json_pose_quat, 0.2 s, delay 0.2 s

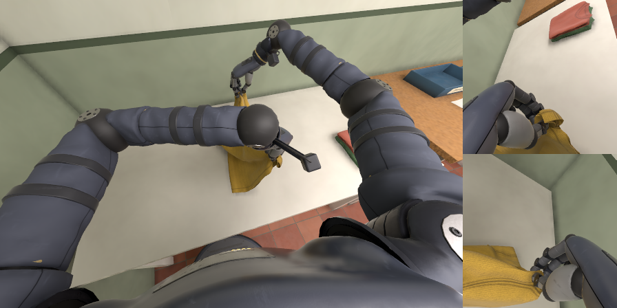R 655 -183 220, 0 0 -100, 29 96 0, 0, tips 17 49 121, 23 60 127, 4 54 124, -13 51 121, -28 53 109. L 336 -196 213, 0 0 -100, -55 83 1, 0, tips 17 -47 122, 21 -61 126, 4 -58 124, -13 -54 121, -28 -56 110. Base. Head -13 55. Camera 120 -17 597, 55 -13 -82, -23 -97 0
{"right": {"position": [0.655, -0.183, 0.220], "rotation": [0.002, 0.148, 0.989, -0.002], "gripper": 0.000, "thumb": [0.017, 0.049, 0.121], "index": [0.023, 0.060, 0.127], "middle": [0.004, 0.054, 0.124], "ring": [-0.013, 0.051, 0.121], "little": [-0.028, 0.053, 0.109]}, "left": {"position": [0.336, -0.196, 0.213], "rotation": [0.002, 0.288, -0.958, -0.002], "gripper": 0.000, "thumb": [0.017, -0.047, 0.122], "index": [0.021, -0.061, 0.126], "middle": [0.004, -0.058, 0.124], "ring": [-0.013, -0.054, 0.121], "little": [-0.028, -0.056, 0.110]}, "base": [0.000, 0.000, 0.000], "head": [-0.231, 0.967]}

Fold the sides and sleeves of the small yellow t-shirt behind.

{"right": {"position": [0.654, -0.198, 0.241], "rotation": [0.002, 0.155, 0.988, -0.002], "thumb": [0.017, 0.057, 0.117], "index": [0.020, 0.045, 0.121], "middle": [0.004, 0.052, 0.123], "little": [-0.028, 0.054, 0.109]}, "left": {"position": [0.336, -0.199, 0.230], "rotation": [0.002, 0.284, -0.959, -0.002], "thumb": [0.017, -0.056, 0.118], "index": [0.020, -0.048, 0.122], "middle": [0.004, -0.056, 0.123], "ring": [-0.013, -0.055, 0.121]}}
